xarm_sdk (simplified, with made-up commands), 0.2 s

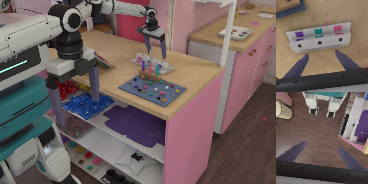R 371 37 235, 0 0 -100, 0 100 0, 128. L 166 852 63, 5 26 -97, -98 19 0, 104. Base. Camera 853 -380 665, -47 71 -52, 84 55 -1
right.set_servo_cartesian([370.5, 36.6, 235.4, 180.0, 0.0, 180.0])
right.set_gripper_position(850)
left.set_servo_cartesian([165.7, 852.0, 63.1, 179.9, 15.1, -101.1])
left.set_gripper_position(691)
base.move(0.0, 0.0, 0.0)

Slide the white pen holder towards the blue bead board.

right.set_servo_cartesian([370.6, 36.7, 235.3, 180.0, 0.0, 180.0])
left.set_servo_cartesian([165.4, 851.0, 40.1, 179.9, 15.2, -101.1])
base.move(0.2, 0.0, 0.0)
